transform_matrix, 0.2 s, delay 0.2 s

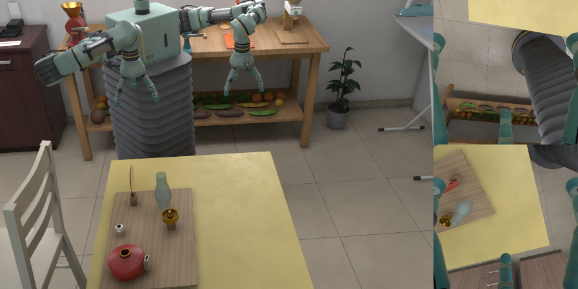R 352 -285 360, 0 0 -100, 0 100 0, 142, tips 0 -82 147, 71 41 147, -71 41 147. L 537 83 336, 0 0 -100, 0 -100 0, 142, tips 0 82 147, 71 -41 147, -71 -41 147. Base. Camera 1578 -1026 1107, -60 56 -57, 69 73 -1
right matrix: -1.000 0.000 -0.003 0.352 0.000 1.000 0.002 -0.285 0.003 0.002 -1.000 0.360; gripper: 0.142; thumb: 0.000 -0.082 0.147; index: 0.071 0.041 0.147; middle: -0.071 0.041 0.147
left matrix: 1.000 0.001 -0.002 0.537 0.001 -1.000 0.000 0.083 -0.002 0.000 -1.000 0.336; gripper: 0.142; thumb: 0.000 0.082 0.147; index: 0.071 -0.041 0.147; middle: -0.071 -0.041 0.147
base: 0.000 0.000 0.000

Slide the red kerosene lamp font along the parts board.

right matrix: -1.000 0.000 -0.001 0.351 0.000 1.000 0.001 -0.286 0.001 0.001 -1.000 0.360
left matrix: 1.000 0.000 -0.001 0.537 0.000 -1.000 0.000 0.082 -0.001 0.000 -1.000 0.336
base: 0.005 -0.039 0.243
